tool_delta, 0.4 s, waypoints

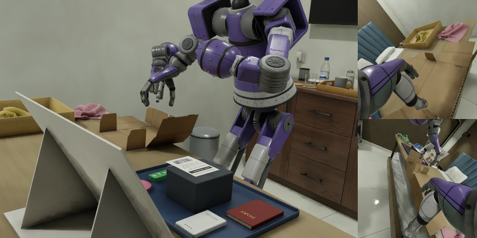R -70 319 1580, -1 100 -9, -8 -9 -99, 72, tips 15 -13 123, 15 105 124, 6 44 74, -10 40 66. L -57 275 1293, 0 100 0, 100 0 5, 68, tips 15 -6 124, 21 -88 125, 4 -90 125, -13 -89 121. Base. Camera 417, 1 25 97, 100 -4 0

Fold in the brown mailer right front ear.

R500500500500500500499t500500500i500499500m500499501r500500500 L500500516500500500497t500500500i500501500m500502500r500501500 B500500500
